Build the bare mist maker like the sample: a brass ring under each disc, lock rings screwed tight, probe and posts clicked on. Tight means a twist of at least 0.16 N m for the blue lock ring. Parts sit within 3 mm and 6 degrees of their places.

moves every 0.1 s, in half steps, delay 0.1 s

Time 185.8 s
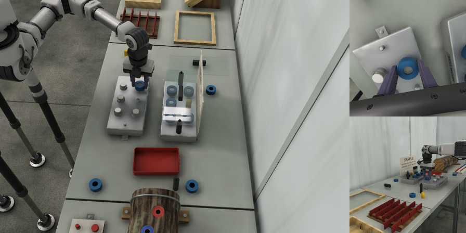C552 R475725469500600500598500481041e402663521

R500500500500588500500e502510500
R500500500500606500500
R500500500500612500500
R500500500500614500500
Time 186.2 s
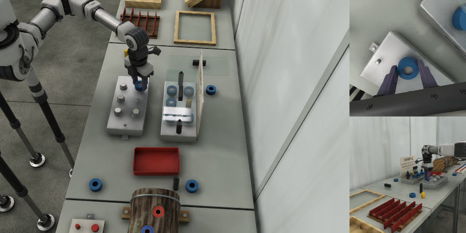C552 R475725469500600500570500428041e402664521

R500500500500614500500
R498500500500614500500
R498500500500614500500e498508500
R499500502500616500500
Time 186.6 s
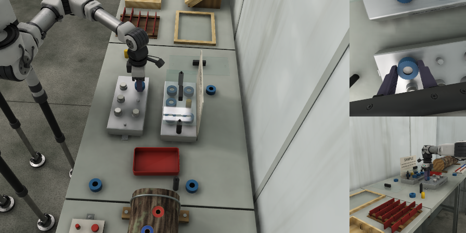C552 R475725469501600500492500400041e402663521

R499500502498616500500
R499500502500614502500
R499500502500614502500
R499500502500614502500
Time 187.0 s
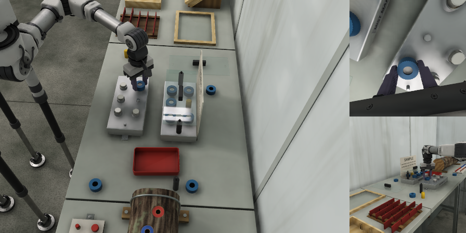C552 R475725469501600500419501441041e402664521

R500500502500614500500
R501500504500614502500e502506500
R501500504500614502500
R501500504500614500500
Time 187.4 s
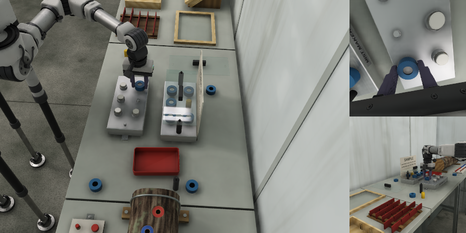C552 R475725469501600500403501522041e402665521

R501500504500614500500
R501500504500614502500
R502500501500614500500
R502500501500614500500
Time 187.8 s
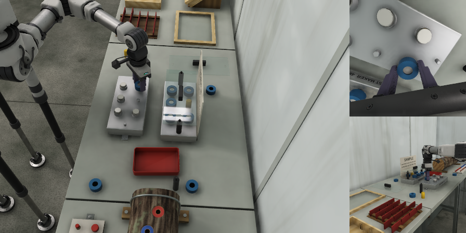C552 R475725469501600500453501588041e402665521

R502500501500614500500
R502500501500608500500e502504500
R502500501500568500500
R502500501500524498500
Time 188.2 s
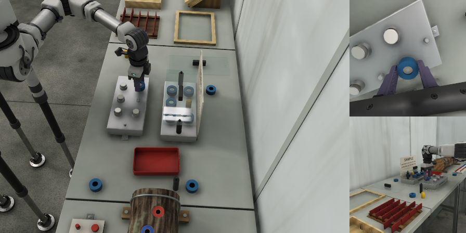C552 R475725469500600500534500594041e402665521

hold
hold
R502500501500500500510
R502500501500500500509
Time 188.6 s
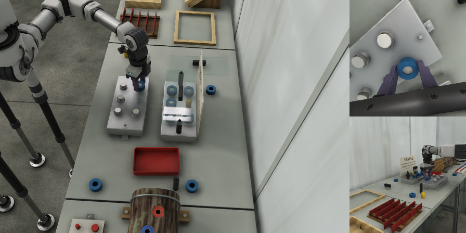C552 R475725469500600500544500590041e402665521

hold
hold
hold
hold
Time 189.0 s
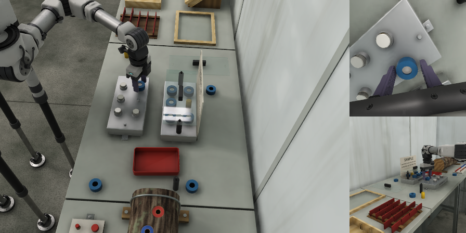C552 R475725469500600500544500590050e402665521

R500500498500482500500
R500500500500452500500
R500500500500424500500
R500500500500404500500e500502500
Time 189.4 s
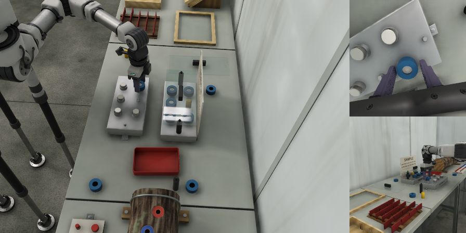C552 R475725469501600500521500598050e402665521

R500500500500394500500
R500502500500390500500
R500502500502390500500
R500500500500390500500e500504500
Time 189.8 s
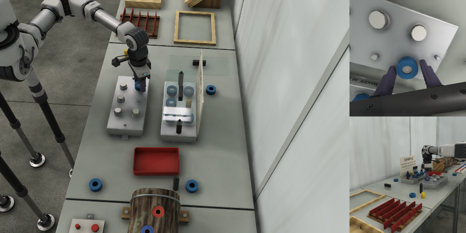C552 R475725469501600500446501584050e402665521

R500498500500390500500
R500500500500390500500
R500500500500390500500
R500500500500390500500
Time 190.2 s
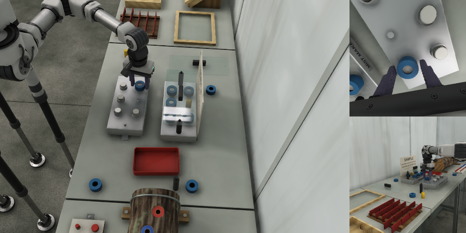C552 R475725469501600500402501517050e402665521

R500500500500390500500e500506500
R500500500500390500500
R500500500500390500500
R500500500502390500500
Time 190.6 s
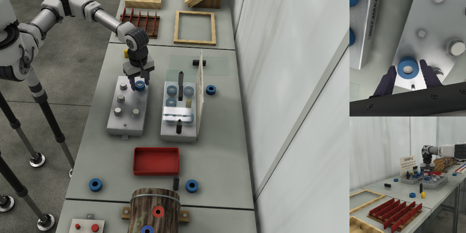C552 R475725469501600500420500439050e402665521

R500500500500390500500
R500500500500390500500
R500500500500390500500e500504500
R500500498500390500500
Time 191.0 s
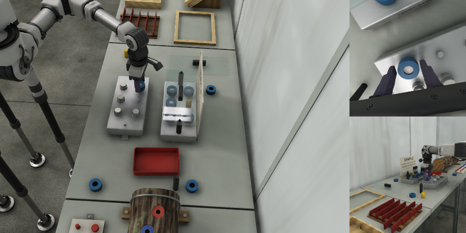C552 R475725469500600500490500400050e402664521

R500500500500390500500
R500500500502390500500
R500500500502390500500
R500500500500390500500e500504500
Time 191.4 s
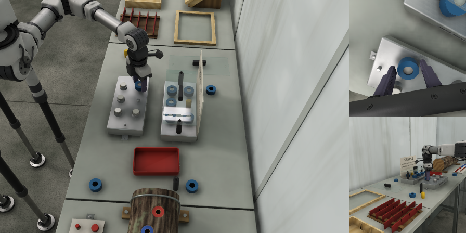C552 R475725469501600500566500425050e402664521

R500500500500404500500
R500500500500430500500
R500500500500458500485
R500500500500482500500
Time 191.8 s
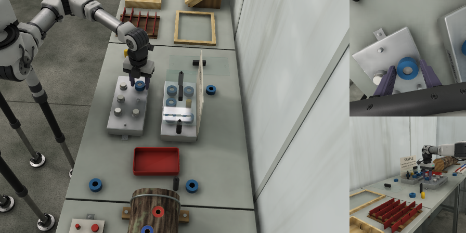C552 R475725469501600500598499478050e402664521

hold
hold
hold
hold
R500500500500516500493
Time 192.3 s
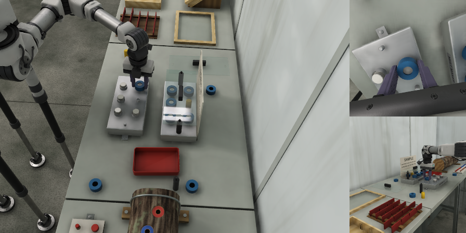C552 R475725469501600500598499483041e402664521

R500500500500546500504
R500500500500576500500
R500500500500594500500
R500500500500604500500
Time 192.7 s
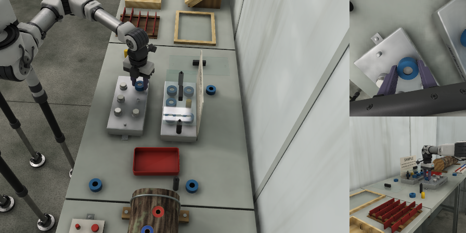C552 R475725469501600500588499453041e402664521

R500500500500608500500e500506500
R500500500500608500500
R498500500500608500500
R498500500500608500500
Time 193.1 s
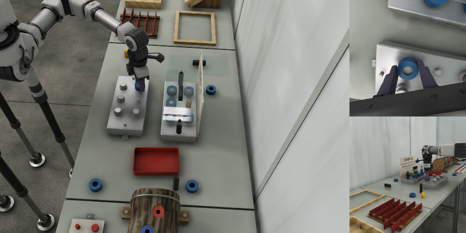C552 R475725469501600500528500404041e402664521

R498500500500608502500
R499500502500608502500e502508500
R499500502500606500500
R499500502500606500500
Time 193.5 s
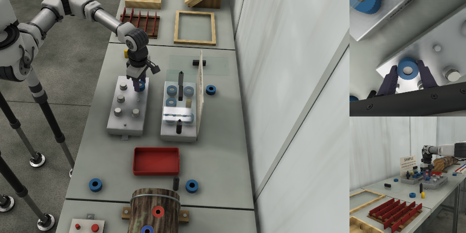C552 R475725469501600500450501413041e402665521

R499500502500608502500
R499500502500608502500
R499500502500608502500
R501500504500608502500
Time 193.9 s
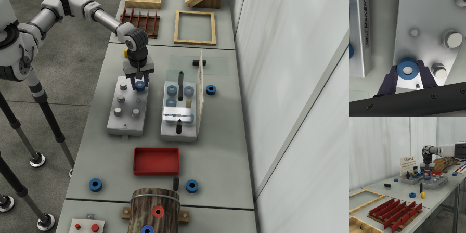C552 R475726469501600500403501475041e402665521

R501500504500608502500e502504500
R501500504500606502500
R501500504500606500500
R501500504500602500500
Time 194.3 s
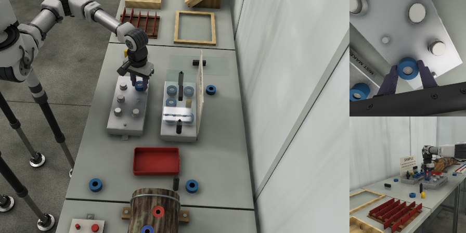C552 R475726469501600500415501553041e402665521

R501500504502594500500
R503500503502582500500
R502500501500574500500
R502500501500564500500
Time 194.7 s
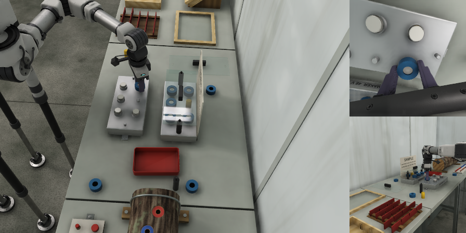C552 R475726469501600500468501595041e402665521

R499500502500556500500
R499500502500542500500
hold
hold
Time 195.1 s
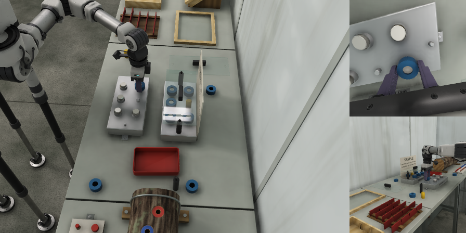C552 R475726469501600500508500600041e402665521

hold
R500500502500502500510
R500500502500502500509
hold
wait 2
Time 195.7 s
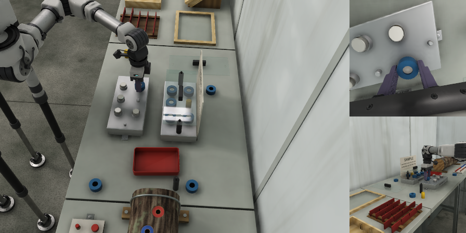C552 R475726469501600500510500600046e402665521

hold
hold
hold
R500484500
R500462500500500500504
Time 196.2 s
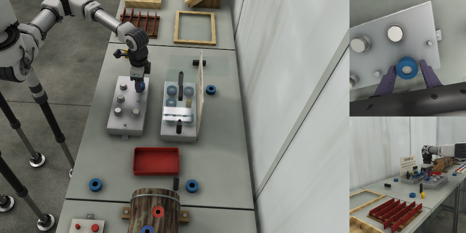C552 R475725469501600500510500599050e402665521

R500438506e494478501
R500424515
R499432535
R498452556
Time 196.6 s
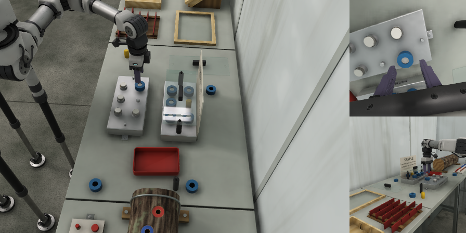C552 R475712472501600500511500599054e401660521

R499480577
R498508589500496500500
R495528594500480500500
R495538594500460500500
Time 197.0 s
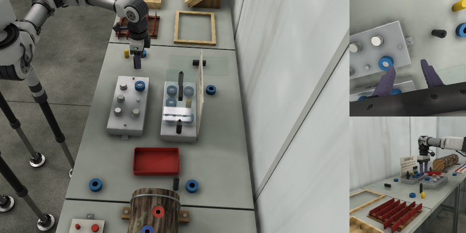C552 R475709489501600500507500600054e393658523

R497538587502434500500
R497532579502414500500
R497528571502404500500
R496528567502402501500
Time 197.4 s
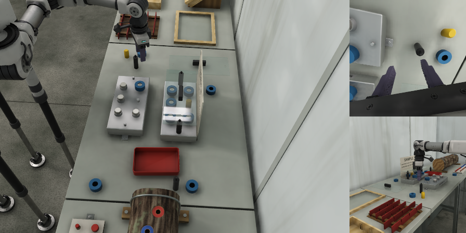C552 R474717507501600500456500590054e386661524

R498528565500402500500
R498528566500402500500
R497528571502406500500
R497528569502412500500e496520501
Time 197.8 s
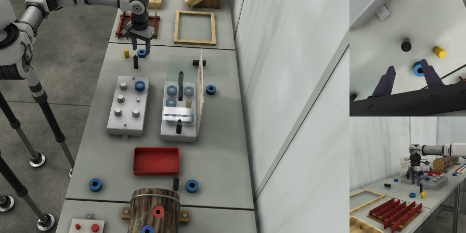C552 R473723522500600500407500537054e384663524

R496524557500432500500
R498518542500458500500
R500508523502480500500
R500502506
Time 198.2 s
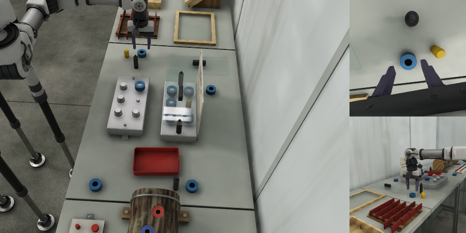C552 R473728533500600500400500494054e383667524

hold
hold
R500518498
R500534498498500500500
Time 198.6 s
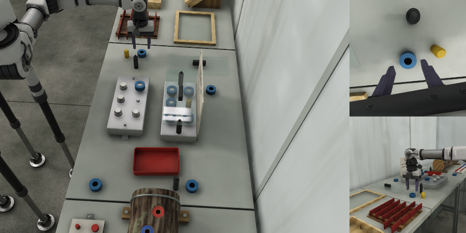C552 R473728533500600501400500493054e383667524

R500544498
R500540500
R500526500
R500512500
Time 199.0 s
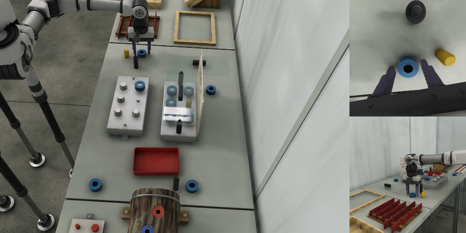C552 R473736533500600499400500492054e384671524

hold
hold
R500500500500500500481
hold
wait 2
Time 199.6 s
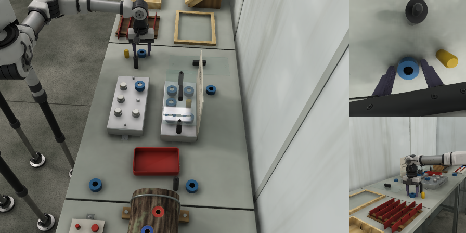C552 R473737533500600500400500493054e384671524

hold
hold
hold
R500500500500500500493
R500500500500500500504
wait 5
R500480500500496500500
R500458498500488500500
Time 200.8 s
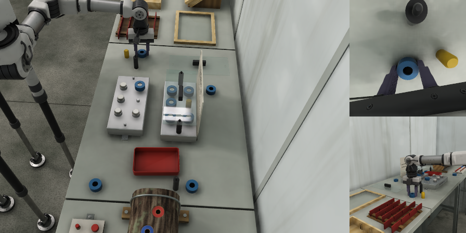C552 R473737533500600500400500493041e384671524

R498430490500468500500
R494414477500448500500
R488418452500434500500
R483436426500424500500
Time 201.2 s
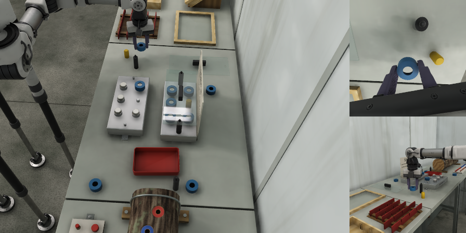C552 R472724530500600500405500470041e382664524

R480464406500414502500
R478490396500410502500
R476502390500408500500
R474506391500406500500e498494499
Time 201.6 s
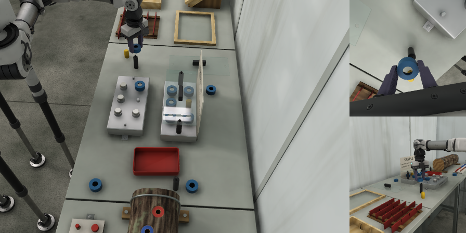C552 R468715511500600501439500420041e379658524

R474508391498408500500e508494498
R476508390498412500500e516490498
R477508394500422500500e522488498
R477508403500432500500e528490497
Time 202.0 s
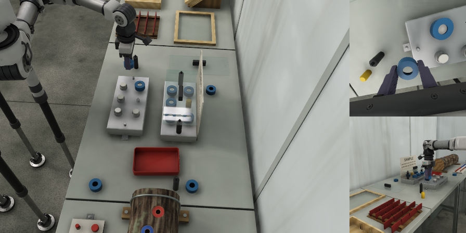C552 R462716488500600500503500400041e380655524

R483506424500450500500e526492497
R487504448500470500500
R493502473498486500500
hold
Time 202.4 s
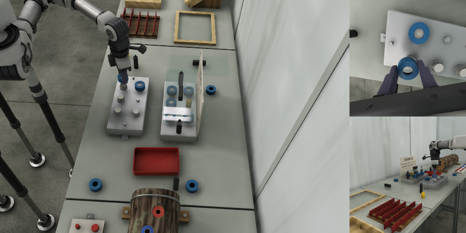C552 R458718471500600500539500408041e386654523

hold
hold
R500512502502500500500
R502526501
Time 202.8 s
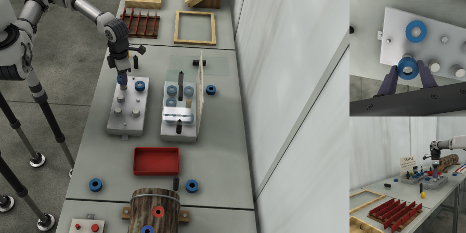C552 R458718470500600499541499409041e386654523

R502528500
R500520500
R500514500
R500512500
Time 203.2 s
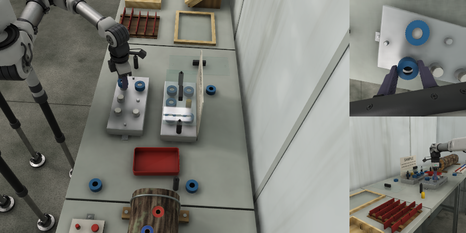C552 R458723470500600500541500409041e387656523

R500510500
R500508500500504500500
R500504502500526500500
R500504502500552500500
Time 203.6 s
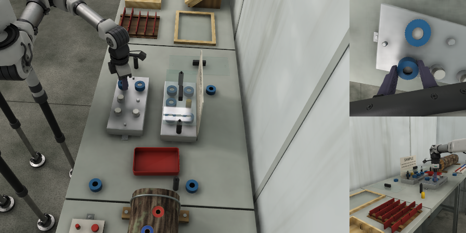C552 R458725470500600500540500408041e387657523

R500504502500580500500
R500504502500602500500
R500504502500612500500
R500504502500614500500
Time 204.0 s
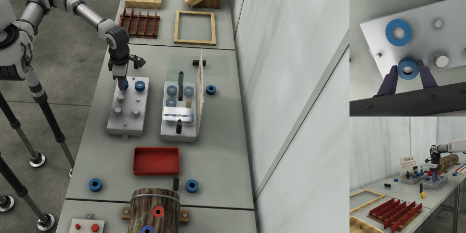C552 R458725470500600500486500401041e387657523

R500504502500614502500e500512502
R500504502500616502500
R500504502499616502500
R500504502499614502500
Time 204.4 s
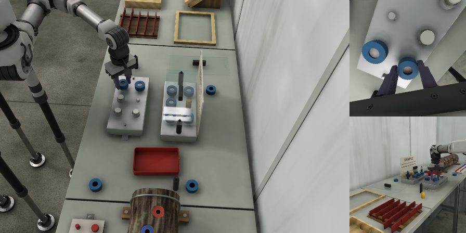C552 R458725470501600501417501445041e387659523

R501504504499614502500
R501504504499614502500
R501504504500614502500
R501504504500614502500
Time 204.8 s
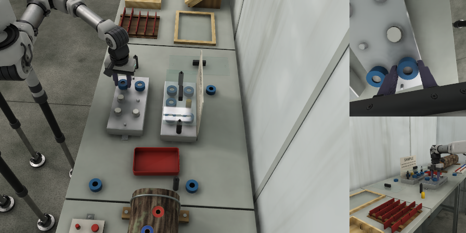C552 R458725470501600500403501526041e387660524

R501504504500614502500
R503504503500614502500e502510501
R503504503500616502500
R503504503500616502500
